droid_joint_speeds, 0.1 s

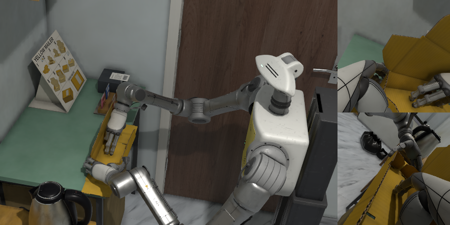R joints 35 30 -17 97 69 -86 -49, 658 -184 16, 15 2 -99, 10 99 3, 104, tips 9 -10 132, 25 109 136, 7 112 135, -11 43 71. L joints 23 14 -27 105 38 -49 62, 648 -30 44, -1 -89 -45, -100 0 3, 104, tips 9 10 131, 26 -122 127, 8 -124 128, -11 -121 127. Torso joints 617. Base. Camera 273 1370 1347, 9 -81 -58, -98 -16 8

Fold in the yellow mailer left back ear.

[0.15, 0.11, 0.10, 0.29, 0.11, -0.23, 0.37, 0.09, 0.000, 0.000, 0.000, 0.000, 0.000, 0.000, 0.000, 0.000, 0.000, 0.000, 0.000, 0.000, -0.01, 0.00, 0.00, 0.03, -0.01, -0.01, 0.01, 0.01, 0.000, 0.040, 0.000, 0.000, -0.024, -0.005, 0.004, -0.010, -0.005, 0.010, 0.014, 0.003, 0.001, 0.000, 0.000, 0.00]
